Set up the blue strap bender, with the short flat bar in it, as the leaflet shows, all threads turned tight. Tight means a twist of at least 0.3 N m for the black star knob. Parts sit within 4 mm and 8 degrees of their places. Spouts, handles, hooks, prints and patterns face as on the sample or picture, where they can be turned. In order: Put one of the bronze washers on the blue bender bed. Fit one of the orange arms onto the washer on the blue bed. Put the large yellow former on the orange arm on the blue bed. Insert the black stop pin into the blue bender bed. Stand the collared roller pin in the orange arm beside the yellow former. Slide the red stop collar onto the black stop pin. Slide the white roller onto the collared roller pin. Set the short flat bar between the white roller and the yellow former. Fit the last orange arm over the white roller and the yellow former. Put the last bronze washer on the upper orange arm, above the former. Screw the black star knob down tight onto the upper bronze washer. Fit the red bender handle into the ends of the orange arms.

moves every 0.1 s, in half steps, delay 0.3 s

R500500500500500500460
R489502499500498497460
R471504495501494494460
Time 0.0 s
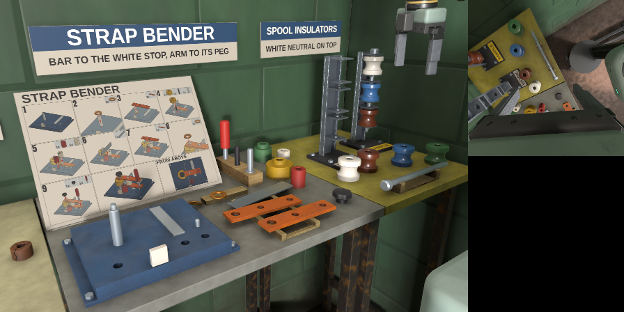C519 R603530468505600506516506401110e614453377

R457512493503488490480
R450518491502480483500
R444524490503476478500
R440528491506474478500
R441528493508472478500
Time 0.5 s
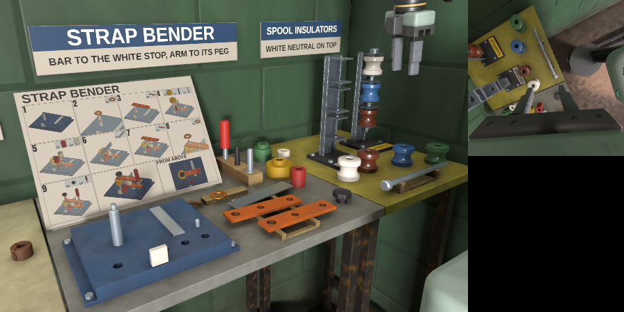C519 R596532467510599508523506403051e613453377

R441528493508472478500
R441528493510472477500
R439528494510472477500
R439528494511472479500
R441530496512472480500
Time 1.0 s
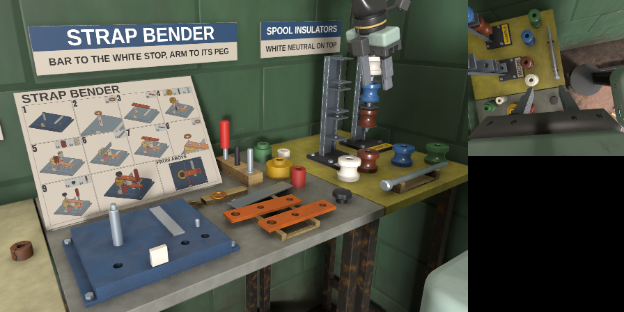C519 R580540465528594519548504412051e609454381

R439530494515472480500
R438530495516474482500
R438528495516474482500
R438528495516472482500
R435530495516470485500
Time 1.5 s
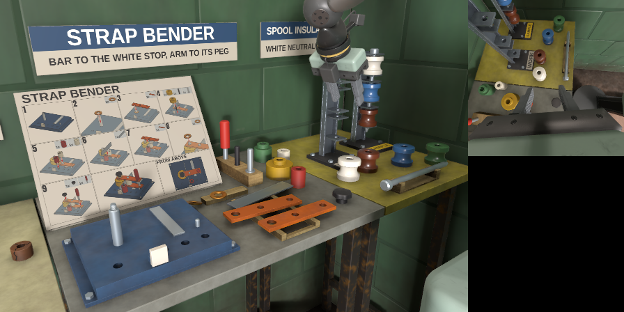C519 R563548463538584539570502429051e601456386

R432532495514470489500
R425536492511468494500
R419540490506464498500
R415542488502464499500
R413542489500464500500
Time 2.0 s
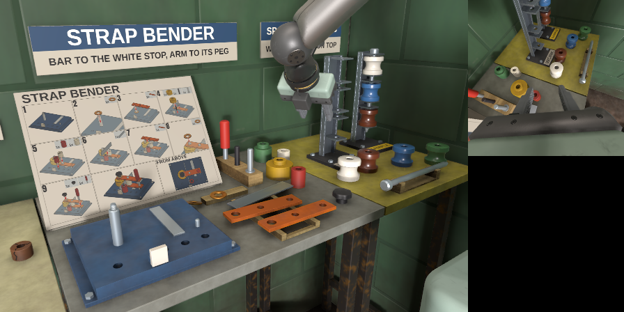C519 R545556462535571561587500450051e589460391

R412542488498462501500
R413542487498462501500
R413542487500462500500
R412542488500464500500
R412542485500464500500
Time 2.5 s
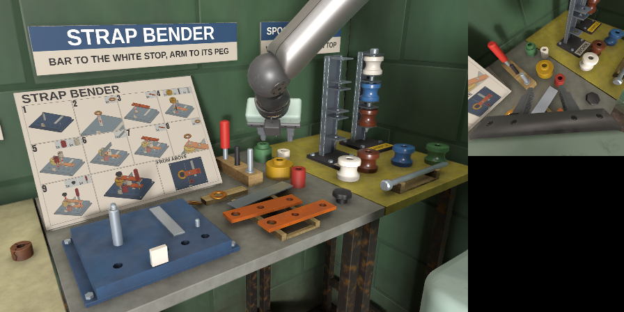C519 R521567458512570570599500483051e579465395

R415544485501462502500
R422546488500466503500
R436544489498472501500
R455536492500480500500
R478528494500490500500
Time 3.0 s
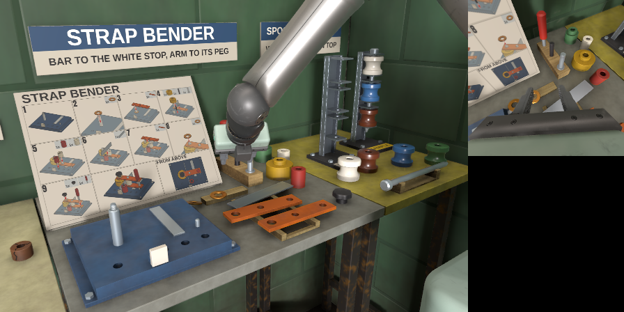C519 R497580454488570570598500518051e567473399

R492518499
R498508501
hold
hold
hold
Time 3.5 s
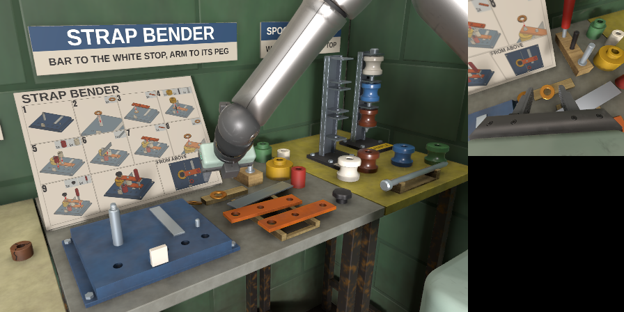C519 R489587453479571568596500529051e561479401

R497514512
R494528525
R494542525e483530526
R496550518501498502500
R497544510
R500530503
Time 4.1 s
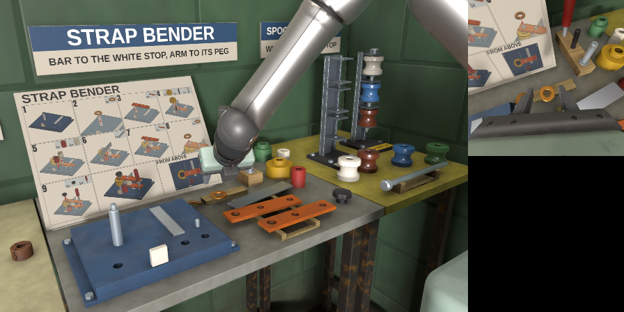C519 R488591455479571568596500529051e559482403

R500514500
hold
hold
R499502498500500500484
hold
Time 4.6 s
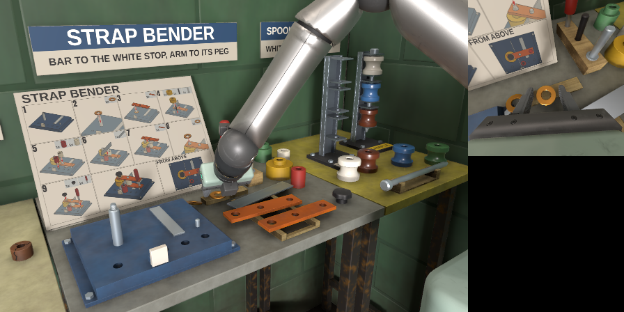C519 R488600458478570568595500530051e555488407

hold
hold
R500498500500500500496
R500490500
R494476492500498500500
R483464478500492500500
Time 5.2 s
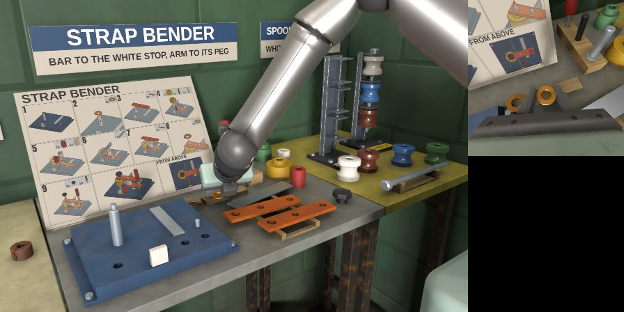C519 R488600458478570568595500530039e555488407

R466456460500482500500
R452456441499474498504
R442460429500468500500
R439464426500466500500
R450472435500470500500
